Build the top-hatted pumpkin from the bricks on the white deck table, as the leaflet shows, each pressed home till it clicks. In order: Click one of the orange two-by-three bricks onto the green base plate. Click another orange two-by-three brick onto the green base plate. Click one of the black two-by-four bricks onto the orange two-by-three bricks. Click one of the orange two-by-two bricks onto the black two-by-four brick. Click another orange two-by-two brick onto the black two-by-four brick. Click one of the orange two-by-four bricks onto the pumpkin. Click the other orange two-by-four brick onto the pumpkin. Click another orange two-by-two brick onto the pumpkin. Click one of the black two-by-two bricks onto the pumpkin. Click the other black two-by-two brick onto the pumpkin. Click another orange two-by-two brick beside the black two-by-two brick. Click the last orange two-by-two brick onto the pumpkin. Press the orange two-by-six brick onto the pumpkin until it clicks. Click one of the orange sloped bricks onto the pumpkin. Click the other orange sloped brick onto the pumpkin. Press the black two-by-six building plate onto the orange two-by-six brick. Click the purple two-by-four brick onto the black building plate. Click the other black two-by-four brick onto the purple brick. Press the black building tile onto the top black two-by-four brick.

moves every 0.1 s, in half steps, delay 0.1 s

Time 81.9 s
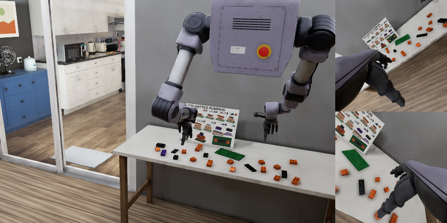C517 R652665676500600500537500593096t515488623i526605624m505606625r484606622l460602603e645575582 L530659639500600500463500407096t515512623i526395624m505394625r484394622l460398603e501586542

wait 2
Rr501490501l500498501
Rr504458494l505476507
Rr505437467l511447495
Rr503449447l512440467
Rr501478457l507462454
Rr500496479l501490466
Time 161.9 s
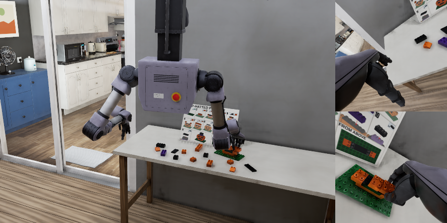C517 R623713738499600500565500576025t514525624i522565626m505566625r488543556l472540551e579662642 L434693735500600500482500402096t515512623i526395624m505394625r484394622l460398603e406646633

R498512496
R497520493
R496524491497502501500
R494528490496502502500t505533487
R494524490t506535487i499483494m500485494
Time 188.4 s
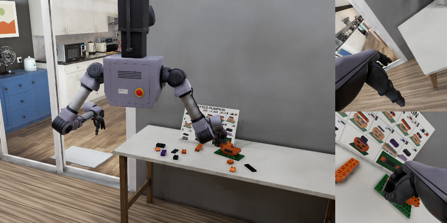C517 R596706745499600500553500585025t514526624i522567625m505567625r488541557l473539552e556652645 L387693753500600500482500402096t515512623i526395624m505394625r484394622l460398603e359646651

R561480527501518498500
R539494516501512498500
R521502508
R508502502500504500500
hold
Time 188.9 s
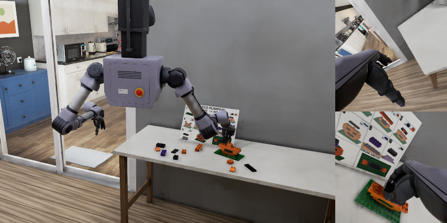C517 R608702749499600500563500578025t514526624i522567625m505567625r488542556l472540551e562650654 L387693753500600500482500402096t515512623i526395624m505394625r484394622l460398603e359646651

R499500502501500498500
hold
hold
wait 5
R499514497499500502500
R500528496
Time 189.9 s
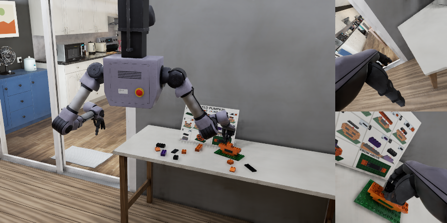C517 R608702750500600501563500578025t514526624i522567625m505567625r488542556l472540551e562650655 L387693753500600500482500402096t515512623i526395624m505394625r484394622l460398603e359646651

R500524496
R502514497
R503508499
R503508499
R500506500
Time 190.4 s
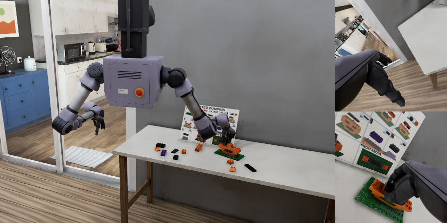C517 R608707749499600500563500578025t514526624i522567625m505567625r488542556l472540551e560651655 L387693753500600500482500402096t515512623i526395624m505394625r484394622l460398603e359646651

R498508499
R499512497
R498516496499500502500
R497520493
R495520492
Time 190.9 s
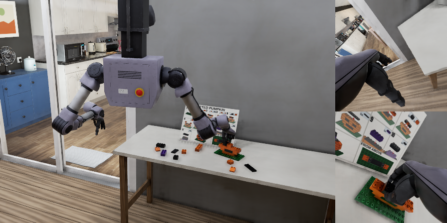C517 R608709749499600500563500578025t514526624i522567625m505567625r488542556l472540551e559651656 L387693753500600500482500402096t515512623i526395624m505394625r484394622l460398603e359646651

R495518492
hold
hold
R499508495t502518495i499491498m500492498r500501500
R499502497t500499500i500499500m500499500r500500501
R501500498500500500500i500501500m500500499r500499500
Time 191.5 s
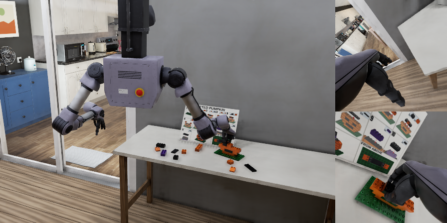C517 R608709749499600500563501578026t514526624i522567626m505567625r488542556l472540551e559651656 L387693753500600500482500402096t515512623i526395624m505394625r484394622l460398603e359646651

Rm500500499r500499500
Rt500501500i500501500m500501500
Rt500500499i500501500m500501500
Rt500496500i500505500m500505500
Rt500492500i501508500m500509501r500499504l500499504
Rr500499505l501498505
